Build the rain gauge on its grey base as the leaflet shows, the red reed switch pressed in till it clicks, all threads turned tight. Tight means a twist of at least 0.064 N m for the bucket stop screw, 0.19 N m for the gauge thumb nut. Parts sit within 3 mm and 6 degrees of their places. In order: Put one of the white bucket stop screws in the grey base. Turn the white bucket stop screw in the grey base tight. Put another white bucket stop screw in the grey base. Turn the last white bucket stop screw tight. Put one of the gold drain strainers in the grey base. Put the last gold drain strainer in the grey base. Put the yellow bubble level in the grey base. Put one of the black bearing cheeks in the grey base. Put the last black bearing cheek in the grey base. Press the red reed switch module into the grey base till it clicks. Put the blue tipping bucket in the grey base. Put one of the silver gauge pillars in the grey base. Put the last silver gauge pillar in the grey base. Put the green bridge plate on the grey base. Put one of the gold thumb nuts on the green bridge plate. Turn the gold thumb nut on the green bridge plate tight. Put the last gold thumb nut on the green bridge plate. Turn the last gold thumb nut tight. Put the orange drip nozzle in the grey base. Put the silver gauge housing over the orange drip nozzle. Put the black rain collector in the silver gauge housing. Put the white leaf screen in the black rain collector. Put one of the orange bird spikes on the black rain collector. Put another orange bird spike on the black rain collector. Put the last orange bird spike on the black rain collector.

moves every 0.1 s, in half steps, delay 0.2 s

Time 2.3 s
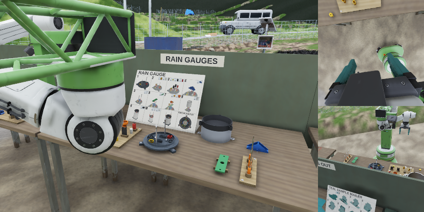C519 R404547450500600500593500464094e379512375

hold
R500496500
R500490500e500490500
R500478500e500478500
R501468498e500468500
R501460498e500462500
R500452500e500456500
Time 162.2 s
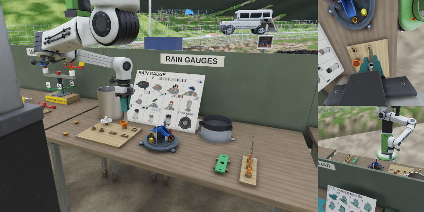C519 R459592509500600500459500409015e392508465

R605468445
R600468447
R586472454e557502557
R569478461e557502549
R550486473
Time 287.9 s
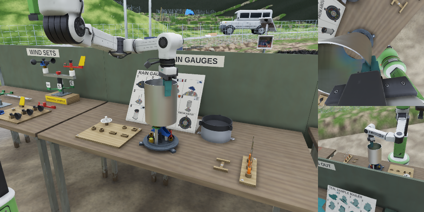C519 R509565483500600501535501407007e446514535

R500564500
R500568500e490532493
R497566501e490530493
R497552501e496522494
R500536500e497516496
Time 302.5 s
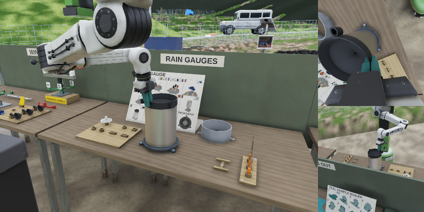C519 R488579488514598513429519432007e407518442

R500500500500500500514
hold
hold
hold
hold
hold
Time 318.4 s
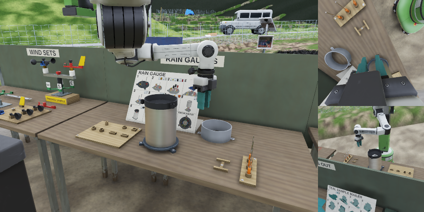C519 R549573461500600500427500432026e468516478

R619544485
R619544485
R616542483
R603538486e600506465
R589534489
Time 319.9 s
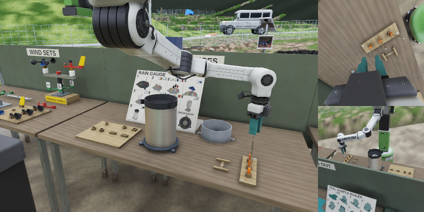C519 R602598455500600500427500431026e521526464

R499514502
R501532503
R499550502
R499560502
R500566500e508524482
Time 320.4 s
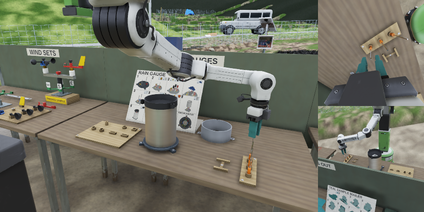C519 R602602455500600500427500431026e521528463

R501564498
R499550497
R498534499500500500474
R500518500
hold
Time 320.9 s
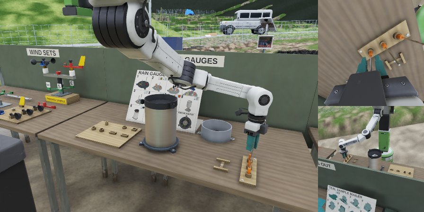C519 R602618455500600500427499431026e523534458

hold
hold
hold
hold
hold
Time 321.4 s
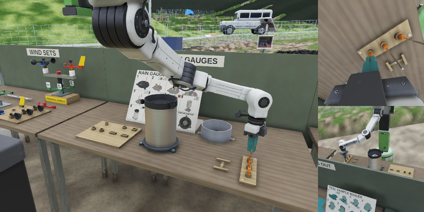C519 R602620455500600500427500431003e523535457

R500496500
R500484500
R499468502
R493450506
R481440513
R460442530e455472541
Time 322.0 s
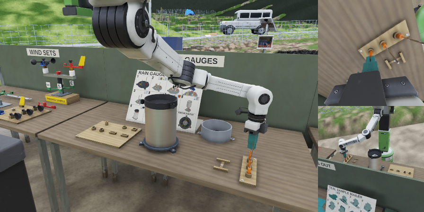C519 R602615455500600500427500431002e523534459

R441446545e437472546
R426444556e421474547
R416440562e411472545
R411438567e407470538
R410440566e408470532
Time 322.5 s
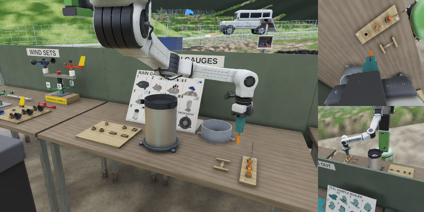C519 R587599466500600500427500431002e508527469

R411440567e409468526
R411438567e411466520
R411438567e414464515
R411438567e416464509
R411438567e421464505
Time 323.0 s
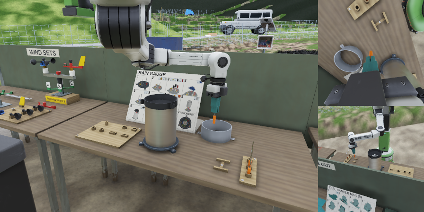C519 R563583484500600500427500431002e483519477

R411440567e427464501
R411440567e428462498
R411438567e430460494
R411438567e435460492
R412440565
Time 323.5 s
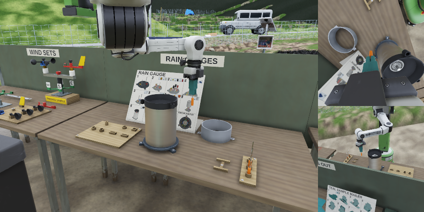C519 R539566502500600500427500431002e462509478

R419446560
R429452553
R443470542
R456492533
R473518520
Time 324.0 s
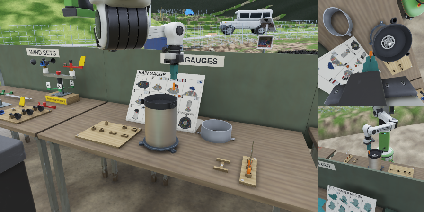C519 R517552518500600500427500431002e448500476

R486534511e495510497
R494534504
R497522501
R500512500
R500506500
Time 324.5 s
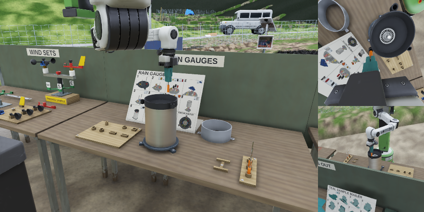C519 R512558522500600500427499431002e445501475

hold
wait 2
R500502500
R500506500
R500508500
R500510500
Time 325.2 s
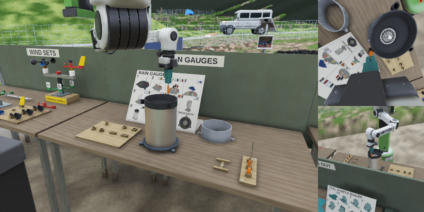C519 R512559522500600500427500431002e445503475

R500510500
R500510500
R500510500
R500510500
R500510500
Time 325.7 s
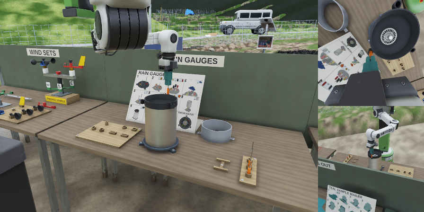C519 R512562523500600500427499431002e445504475

R500508500
R501506498
hold
hold
R500502500
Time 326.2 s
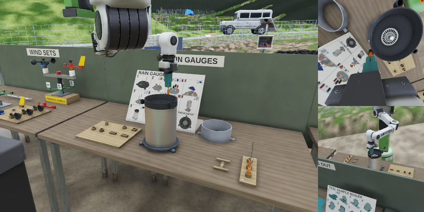C519 R512564523500600500427500431002e445506474

hold
R500502500500500500531
hold
hold
hold
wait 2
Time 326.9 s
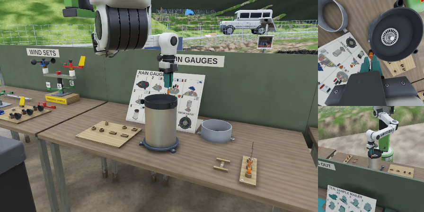C519 R512565523500600500427500431017e445506475

hold
hold
R505496494
R514490484
R528484469500500500493
R543480454
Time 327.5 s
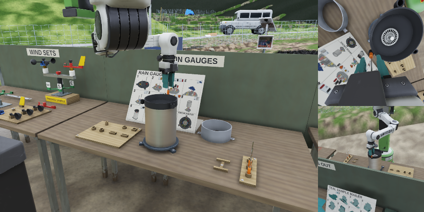C519 R512564522500600500427500431033e445506475

R557490443e517494506
R569508433
R578526424
R585536418
R588536415e559524510
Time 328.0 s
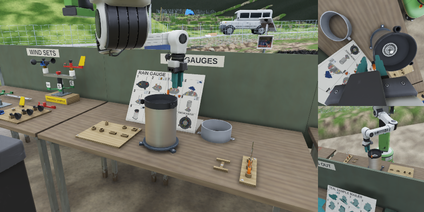C519 R525562510500600500427500431026e450505476

R590536416e568522510
R591536414e572524507
R589536413
R588536415
R588538415
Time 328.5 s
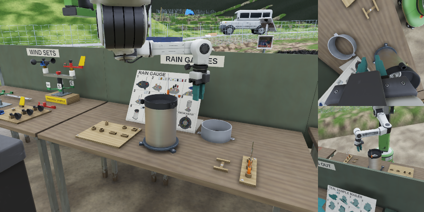C519 R549572487500600500427500431026e467513479

R590538416e593522490
R590536416
R588536415
R588534415
R580532423
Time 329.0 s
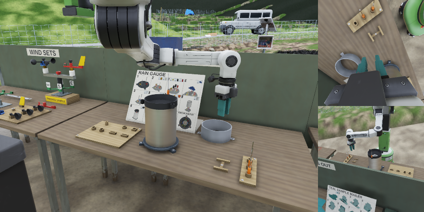C519 R573583464499600500427499431026e492520476

R571530432e579510468
R556528447e562508471
R539526463
R521528479
R509528491
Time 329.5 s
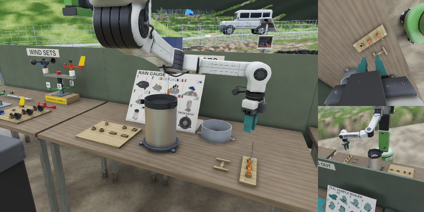C519 R593591445499600500427499431026e514524468

R501522498
R500510500
R500502500
R500500500
R500500500
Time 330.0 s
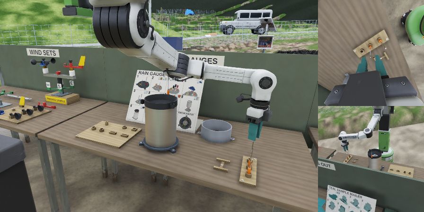C519 R596597442500600500427499431026e517528465

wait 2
R502514501
R501532503
R502550501
R500560500
R500566500
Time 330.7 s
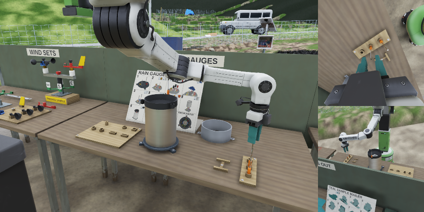C519 R596602443500600500427499431026e518530464

R498564499e505524485
R498552499
R500536500501500498474
R500518500
hold
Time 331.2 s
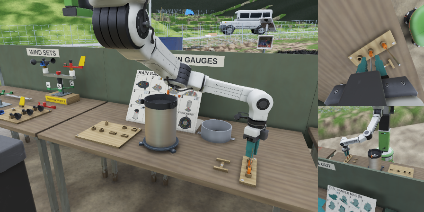C519 R596618442500600499427499431026e519537460

hold
hold
hold
R500496500
R500484500
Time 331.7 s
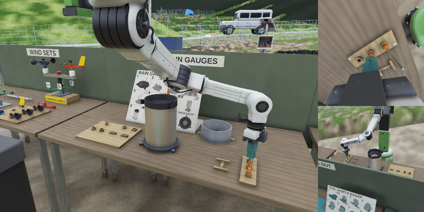C519 R596620443500600500427500431003e518538459

R500466500
R500442500
R500422500
R500400500e501450527
R497384501
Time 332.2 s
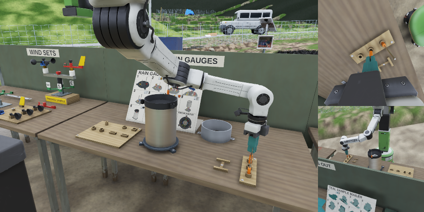C519 R596610442501600500427500431002e518535461

R489376506
R474380514
R449394525e456448537
R427414534e433454539
R406438546e410470537
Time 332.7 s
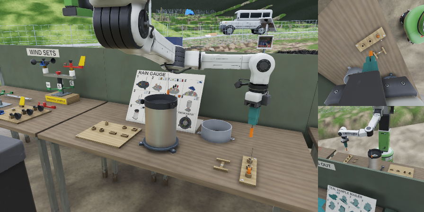C519 R592580445501600500427501431002e514521469

R394460552e390484533
R386472555e381492524
R384476554e378488516
R385476557
R385476557
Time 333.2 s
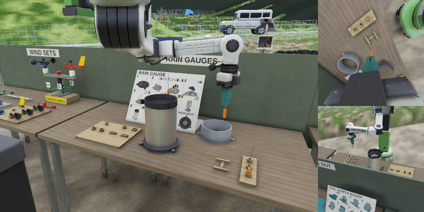C519 R565566458501600500427501431002e489514478

R386476555
R386476555e383482481
R386476555e385478473
R386476555e388480466
R386476555e398482459
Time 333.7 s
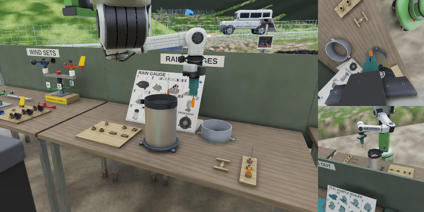C519 R534559473500600500427500431002e455510477

R386476555e400480454
R385474557
R386476555
R392476551
R400480548e446500455
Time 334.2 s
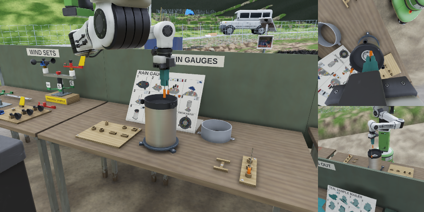C519 R503553488501600500427500431002e427505465

R419494542e461504464
R439510531
R460528519
R478540510
R492536503
